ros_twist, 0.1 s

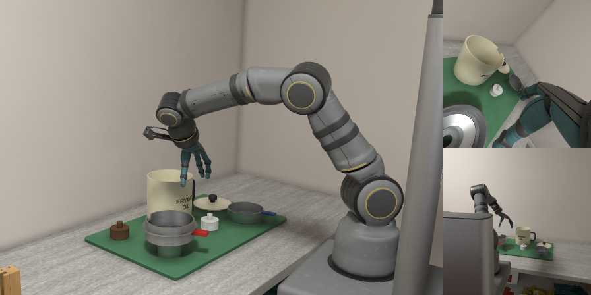R 499 10 200, -5 1 -100, 4 -100 -1, 81, tips 13 -10 103, 18 89 104, 3 90 105. Base. Camera -180 993 560, 51 -83 -23, -85 -53 4

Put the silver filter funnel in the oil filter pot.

twist: {linear: {x: 0.002, y: 0.154, z: -0.025}, angular: {x: -0.53, y: -0.02, z: 0.45}}
gripper: {position: 0.081}
thumb: {thumb_x: 0.000, thumb_y: 0.000, thumb_z: 0.000}
index: {index_x: 0.000, index_y: 0.000, index_z: 0.000}
middle: {middle_x: 0.000, middle_y: 0.000, middle_z: 0.000}
cmd_vel: {linear: {x: 0.000, y: 0.000}, angular: {z: 0.00}}
